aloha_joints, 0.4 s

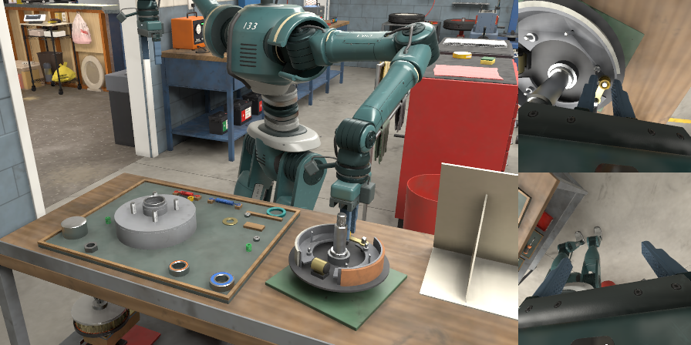R joints -4 123 21 131 -55 80 -135, 302 -286 1188, 0 0 -100, 0 -100 0, 110. L joints 68 112 -97 97 -85 61 -78, 208 619 948, 0 0 -100, -88 -48 0, 24. Torso joints 487. Base. Camera 810 1270 1444, -47 -79 -39, -86 51 0
[1.183, 1.953, -1.691, 1.696, -1.476, 1.073, -1.363, 0.22, -0.064, 2.145, 0.371, 2.280, -0.953, 1.401, -2.357, 1.00, 0.487, 0.000, 0.000, 0.000]

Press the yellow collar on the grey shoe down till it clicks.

[1.182, 1.972, -1.653, 1.716, -1.474, 1.110, -1.359, 0.22, -0.064, 2.146, 0.371, 2.280, -0.953, 1.401, -2.357, 1.00, 0.487, 0.000, 0.000, 0.000]
